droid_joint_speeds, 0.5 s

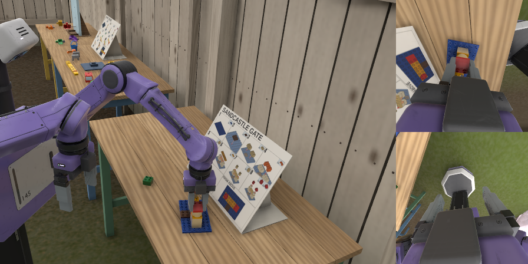R joints 152 40 68 116 -5 -110 103, 340 -110 1011, 0 0 -100, 0 -100 0, 94. L joints 139 -2 11 82 11 -67 -35, 571 163 825, 0 0 -100, -92 -39 0, 31. Torso joints 573. Base. Camera 779 -699 1551, -22 86 -46, 96 28 6

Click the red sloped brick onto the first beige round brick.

[0.01, 0.01, 0.00, 0.01, 0.00, 0.00, 0.01, 0.00, 0.05, 0.00, 0.01, 0.02, 0.01, -0.02, 0.02, 0.49, 0.000, 0.000, 0.000, 0.000]
